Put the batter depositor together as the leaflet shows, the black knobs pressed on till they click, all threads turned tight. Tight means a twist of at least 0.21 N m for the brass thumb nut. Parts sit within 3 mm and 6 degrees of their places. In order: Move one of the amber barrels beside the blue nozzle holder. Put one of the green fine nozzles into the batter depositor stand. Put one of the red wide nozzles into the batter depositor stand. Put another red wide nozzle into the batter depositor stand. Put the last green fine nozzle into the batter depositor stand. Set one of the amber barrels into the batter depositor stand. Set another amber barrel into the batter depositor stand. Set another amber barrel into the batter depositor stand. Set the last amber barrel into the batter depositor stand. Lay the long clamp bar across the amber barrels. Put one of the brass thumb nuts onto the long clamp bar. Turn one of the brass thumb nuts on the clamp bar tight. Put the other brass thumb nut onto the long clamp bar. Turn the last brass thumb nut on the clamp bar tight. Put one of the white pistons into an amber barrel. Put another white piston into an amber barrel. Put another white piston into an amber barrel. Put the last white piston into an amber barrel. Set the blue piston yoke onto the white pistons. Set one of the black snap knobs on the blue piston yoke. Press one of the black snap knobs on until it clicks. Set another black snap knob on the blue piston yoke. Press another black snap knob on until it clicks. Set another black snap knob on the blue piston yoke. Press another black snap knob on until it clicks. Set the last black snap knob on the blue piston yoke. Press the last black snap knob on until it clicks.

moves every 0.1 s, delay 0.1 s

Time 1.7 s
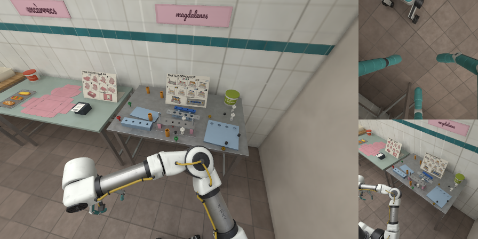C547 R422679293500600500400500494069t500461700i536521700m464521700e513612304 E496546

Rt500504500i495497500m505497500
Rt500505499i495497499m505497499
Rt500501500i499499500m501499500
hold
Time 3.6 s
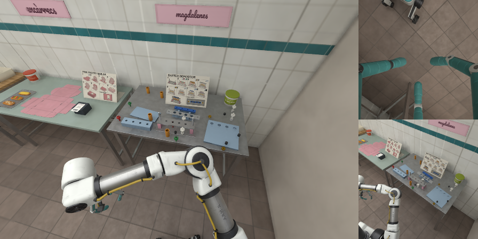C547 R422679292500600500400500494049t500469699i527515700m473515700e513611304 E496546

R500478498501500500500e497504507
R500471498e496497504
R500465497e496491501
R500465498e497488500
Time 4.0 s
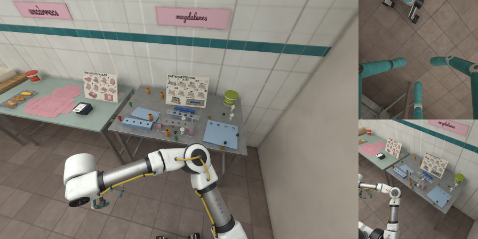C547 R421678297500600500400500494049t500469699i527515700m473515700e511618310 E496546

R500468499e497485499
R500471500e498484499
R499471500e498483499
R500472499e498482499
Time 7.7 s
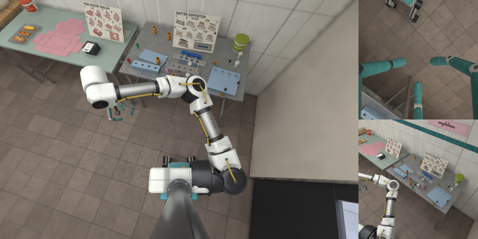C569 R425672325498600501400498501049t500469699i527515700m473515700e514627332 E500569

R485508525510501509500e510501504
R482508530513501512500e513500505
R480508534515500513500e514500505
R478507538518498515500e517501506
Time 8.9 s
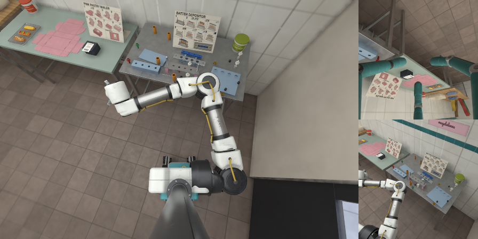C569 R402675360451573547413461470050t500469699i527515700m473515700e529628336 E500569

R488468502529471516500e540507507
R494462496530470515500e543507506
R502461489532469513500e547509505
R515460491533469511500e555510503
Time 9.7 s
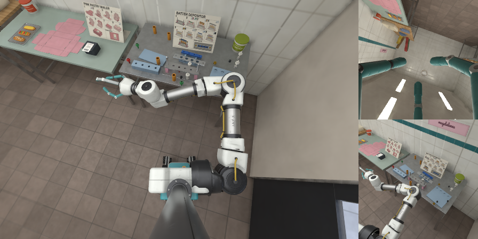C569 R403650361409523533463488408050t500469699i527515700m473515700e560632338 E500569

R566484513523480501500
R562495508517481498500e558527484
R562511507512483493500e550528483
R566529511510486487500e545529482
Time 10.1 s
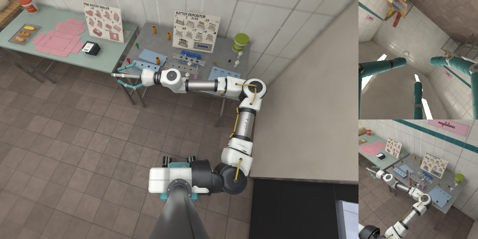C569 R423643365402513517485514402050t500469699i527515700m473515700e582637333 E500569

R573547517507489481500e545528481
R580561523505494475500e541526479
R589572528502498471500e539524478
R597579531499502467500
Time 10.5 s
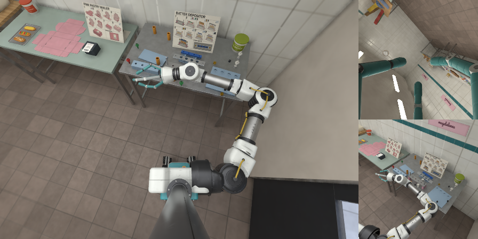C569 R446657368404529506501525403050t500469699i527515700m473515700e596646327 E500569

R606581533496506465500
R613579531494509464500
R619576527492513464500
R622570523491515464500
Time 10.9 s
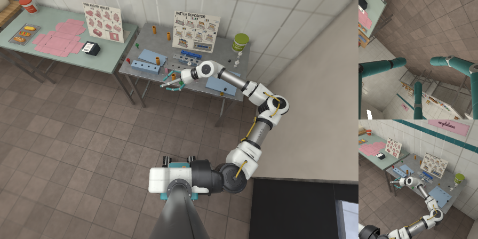C569 R480686379421561509505521402050t500469699i527515700m473515700e608647318 E500569

R624563517490517465500
R622554511489518467500
R617545504488519469500
R610537498489519472500
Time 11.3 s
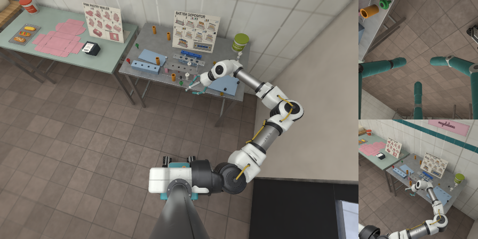C569 R523709386451587512494510401050t500469699i527515700m473515700e617643310 E500569

R601529493489518474500
R590523489490517477500
R578516488491516480500
R565511488493514483500
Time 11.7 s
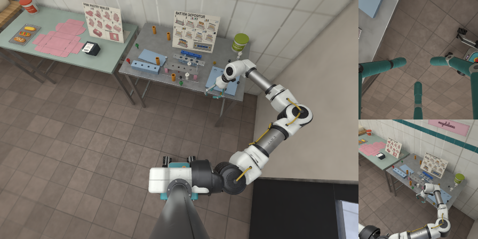C569 R559722384480598507475502403050t500469699i527515700m473515700e621640304 E500569

R551507489494511487500e511535491
R538505489495508490500
R526504492497506493500
R517500495
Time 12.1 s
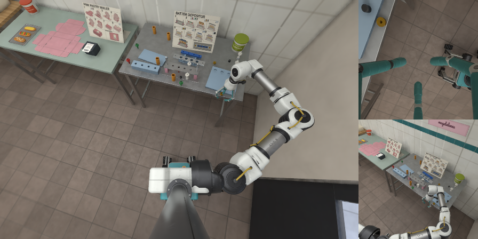C569 R578725380496600501463500407050t500469699i527515700m473515700e624645301 E500569

Re500533499
Re499531501
Re498541501
hold
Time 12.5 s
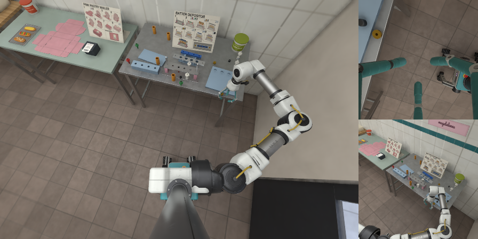C569 R583726379500600500460500409050t500469699i527515700m473515700e625648300 E500569

R499500498
B500501500
B502504499
B506510497
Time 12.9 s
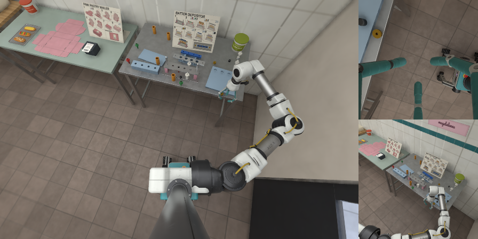C569 R583726379499600500460500408050t500469699i527515700m473515700e624658300 E500569

B509516496
B512522494
B516527493
B519533491
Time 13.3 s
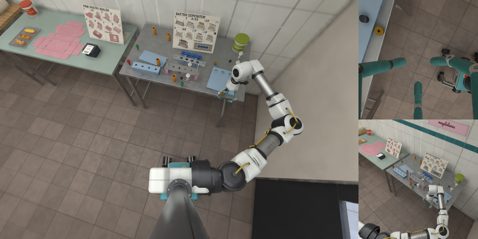C569 R581726379499600500460500408050t500469699i527515700m473515700e622658300 E500569

B522537490
B525542489
B527546488
B529550486
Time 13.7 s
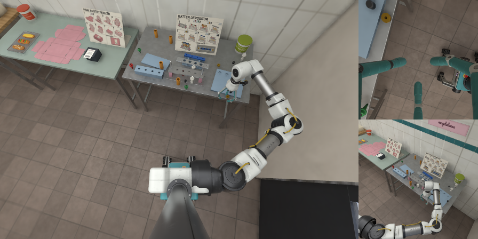C569 R581726379500600500460500408050t500469699i527515700m473515700e622658301 E500569

B531553486
B533557485
B535559484
B536561483
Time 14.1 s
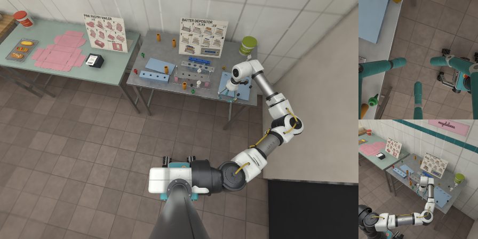C569 R581726379500600500460500408050t500469699i527515700m473515700e623658301 E500569

B537563483
B538564483
B538564483
B537564483
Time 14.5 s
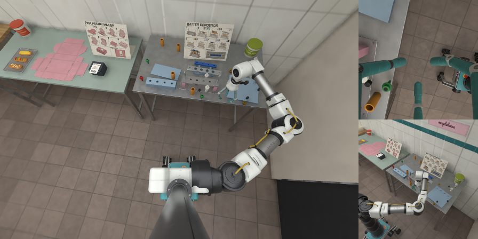C569 R582726379500600500460500409050t500469699i527515700m473515700e624658300 E500569

B537563483
B537562484
B536560484
B534558484
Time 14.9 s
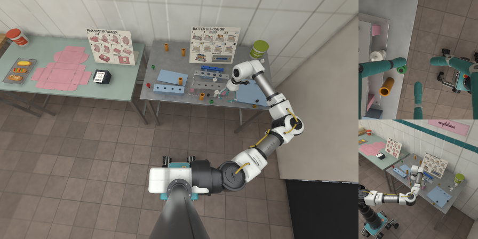C569 R583726379500600500460500409050t500469699i527515700m473515700e625658300 E500569

B532555485
B530552486
B528548487
B526544488
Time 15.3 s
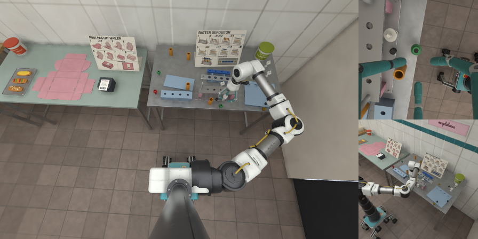C569 R584726379500600500460500409050t500469699i527515700m473515700e626658300 E500569

B523540490
B520535491
B517530492
B515525493
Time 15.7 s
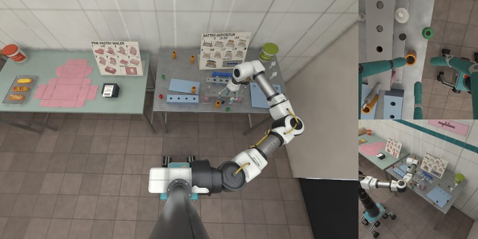C569 R584726379500600500460500409050t500469699i527515700m473515700e626658299 E500569

B511519495
B508513497
B504507498
hold
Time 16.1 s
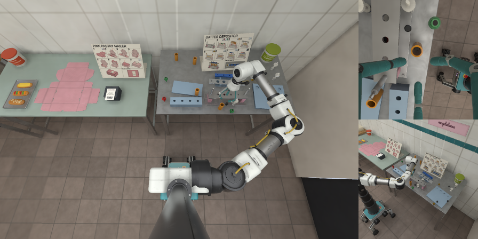C569 R585726379500600500460500408050t500469699i527515700m473515700e627658299 E500569

hold
hold
hold
hold
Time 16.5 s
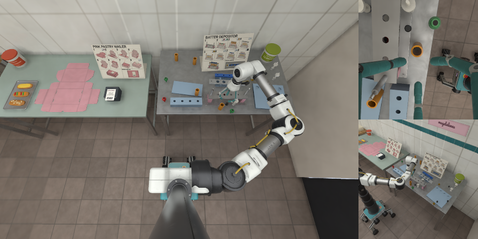C569 R584726379499600500460500409050t500469699i527515700m473515700e625658300 E500569

hold
hold
hold
hold
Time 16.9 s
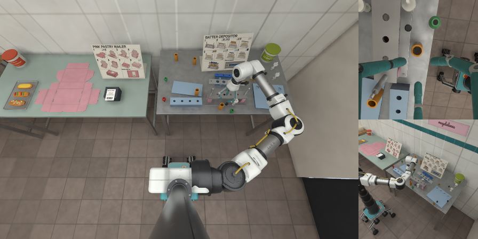C569 R583726379500600500460500409050t500469699i527515700m473515700e625658300 E500569

R499504499500501500500
R500511499500502500500
R501525500500503500500
R502537501500505500500
R502546501500506499500
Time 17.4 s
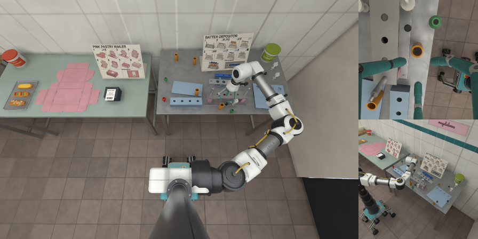C569 R583729379500600500458500409050t500469699i527515700m473515700e625660300 E500569

R502548501500507499500
R502539501
R501528500500504500500
R500515499
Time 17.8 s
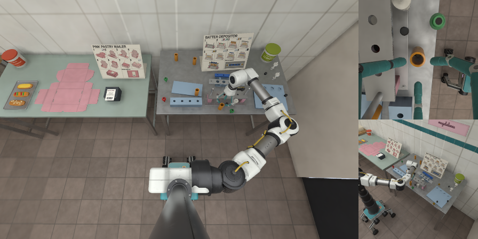C569 R584744380500600500452500412050t500469699i527515700m473515700e624665300 E500569

hold
hold
hold
hold
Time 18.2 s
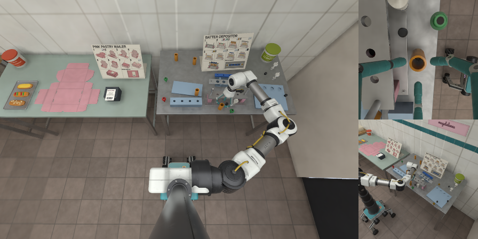C569 R584748380500600500451500413050t500469699i527515700m473515700e623666300 E500569

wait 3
R498498499
hold
hold
R499503499
R499508499
R499515499
R499519500501500500500
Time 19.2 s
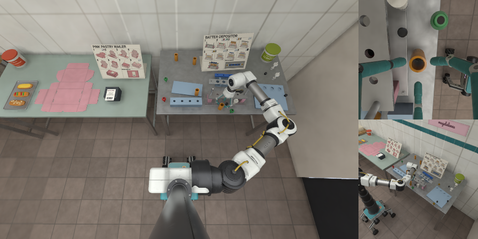C569 R584750380500600500451500413050t500469699i527515700m473515700e623667300 E500569

R499518500
R499515499
R499509499
hold
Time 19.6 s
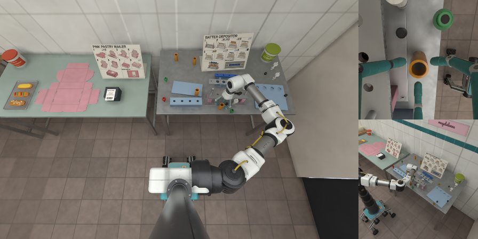C569 R584756380500600500451500413050t500469699i527515700m473515700e623669300 E500569

R499500499
Rt500502500i497498500m503498500
Rt500505500i495497500m505497500
Ri495497500m505497500
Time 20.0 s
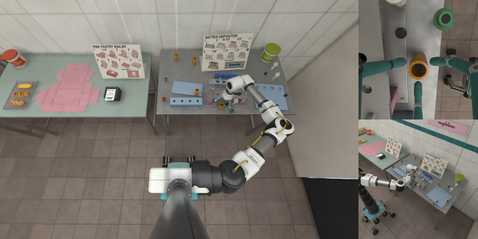C569 R584757380500600500451500413046t500470699i525514700m475514700e623670300 E500569

Rt500505500i495497500m505497500
Rt500505500i496498500m504498500
Rt500502500i496498499m503498499
Rt500507498i489494497m510495497
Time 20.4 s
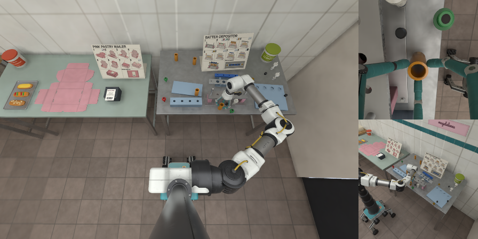C569 R584757380500600500451500413034t500476700i520512700m480511700e623670300 E500569

Rt500513496i482489494m517491494
Rt500515495i480488492m519489493
Rm518490493
Rt500510497i486489494m513492495
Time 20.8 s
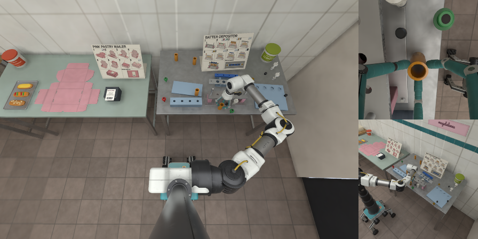C569 R584757380500600500451500413030t500478699i518512699m482510699e623670300 E500569

hold
Rt500511497i487489495
Rm513493496
hold
R499495499
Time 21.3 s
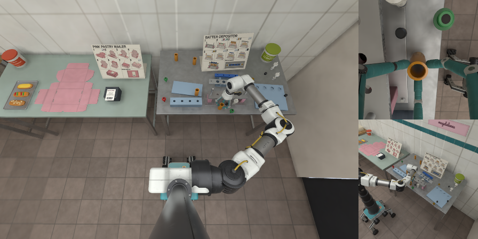C569 R584757380500600500451500413031t500477699i519511699m482510699e623670300 E500569

R498489499
R491484498
R477480496
R460484493
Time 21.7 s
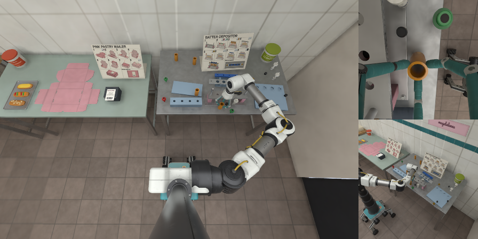C569 R583754380500600501450500413031t500477699i519511699m482510699e623669300 E500569

R445493491499500500500
R439501490i487488495e482504521
R438504491499500499500
R447504492
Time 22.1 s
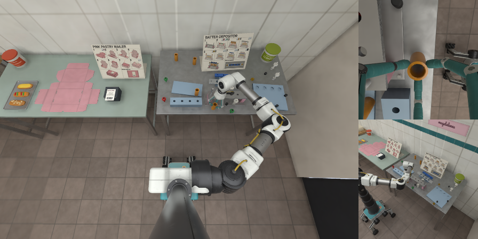C569 R567752378500600500450500413031t500477699i519510699m483510699e619669305 E500569

R460502493
R475502495
R487500496
hold
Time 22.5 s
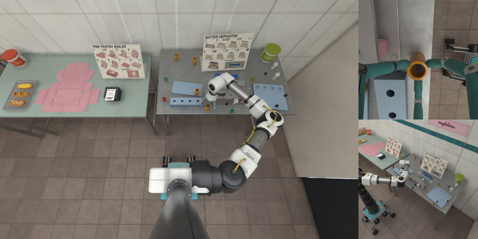C569 R555753376501600500450500413031t500477699i519510699m483510699e614670311 E500569

hold
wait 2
R499503500
R498507500i486489494m512492496
R498510500
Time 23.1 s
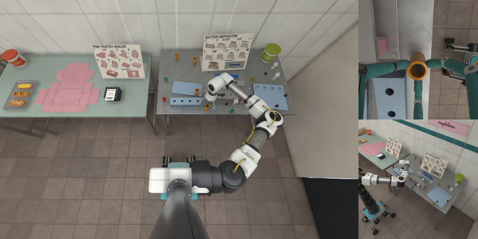C569 R554753376501600499450500413031t500477699i519510699m483510699e614671311 E500569

R498509500
hold
hold
hold
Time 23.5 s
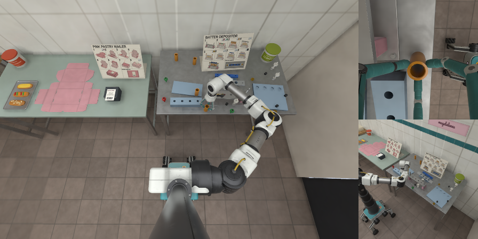C569 R554757376501600499450500413031t500477699i519510699m483510699e613672311 E500569

hold
Rt500509498i489492496m509494497
Rt500503499i496497499m503498499
Rt500499500i501500500m499500500
Rt500499500i501500500m499501500
Rt500499500i501501500m498501500
Rt500498500i502501500m498501500
Rt500494500i506503500m494503500
Ri505503500m494504500
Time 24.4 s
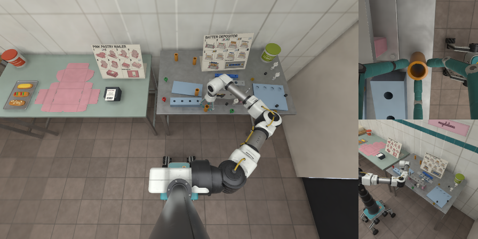C569 R554757376501600499450500413036t500474699i522512699m480511699e613672311 E500569

Rt500498500
Ri501501500m498502500
Rt500500501
Ri500501500
R499498499
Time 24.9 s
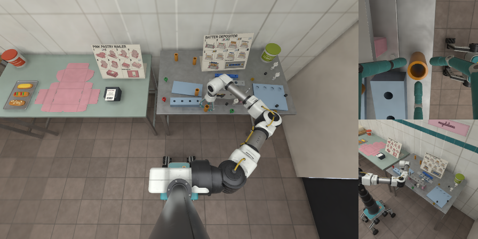C569 R554757376501600499450500413049t500469700i527515699m474515699e613672311 E500569

R499492499
R499486499
R499481499
R499480499
R499485499
